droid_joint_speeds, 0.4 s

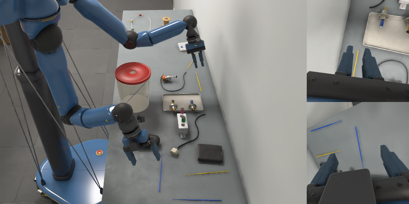R joints 30 0 124 0 -99 65, 440 -424 137, 36 -21 -91, -92 5 -38, 94. L joints 5 38 75 25 -97 95, 696 169 185, 27 -40 -88, -96 -10 -24, 23. Torso joints 693. Base. Camera 495 -1179 1096, -2 75 -66, 100 3 0

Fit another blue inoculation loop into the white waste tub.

[0.00, 0.00, 0.00, 0.00, 0.00, 0.00, 0.00, 0.00, 0.00, -0.01, 0.00, 0.00, 0.00, 0.75, 0.000, 0.101, -0.076, 0.079]
